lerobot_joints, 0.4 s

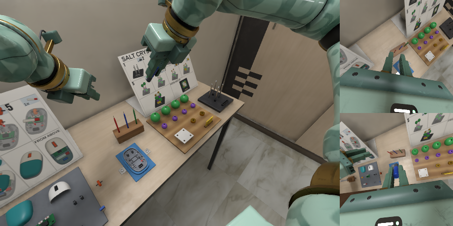R joints 129 56 -94 119 -108 86 -149, 495 -181 1131, 45 28 -85, 23 -95 -20, 13. L joints 114 22 -92 99 101 -76 -114, 565 -13 1068, 46 -35 -82, -60 -80 0, 18. Torso joints 275. Base. Head -30 43. Camera 163 -41 1315, 63 -36 -68, -50 -87 0
{"right_j1.pos": 129.1, "right_j2.pos": 55.8, "right_j3.pos": -94.0, "right_j4.pos": 119.2, "right_j5.pos": -108.3, "right_j6.pos": 86.1, "right_j7.pos": -149.4, "right_grip.pos": 12, "left_j1.pos": 114.0, "left_j2.pos": 22.1, "left_j3.pos": -92.1, "left_j4.pos": 98.6, "left_j5.pos": 100.7, "left_j6.pos": -76.2, "left_j7.pos": -113.9, "left_grip.pos": 17, "t1.pos": 275.3, "forward.pos": 0.0, "left.pos": 0.0, "turn_left.pos": 0.0, "pan.pos": -29.8, "tilt.pos": 43.2}

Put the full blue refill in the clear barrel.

{"right_j1.pos": 129.0, "right_j2.pos": 55.9, "right_j3.pos": -94.0, "right_j4.pos": 119.2, "right_j5.pos": -108.3, "right_j6.pos": 86.0, "right_j7.pos": -149.4, "right_grip.pos": 0, "left_j1.pos": 114.0, "left_j2.pos": 22.0, "left_j3.pos": -92.1, "left_j4.pos": 98.5, "left_j5.pos": 100.7, "left_j6.pos": -76.2, "left_j7.pos": -114.0, "left_grip.pos": 17, "t1.pos": 275.3, "forward.pos": 0.6, "left.pos": -3.6, "turn_left.pos": -2.8, "pan.pos": -29.6, "tilt.pos": 43.2}
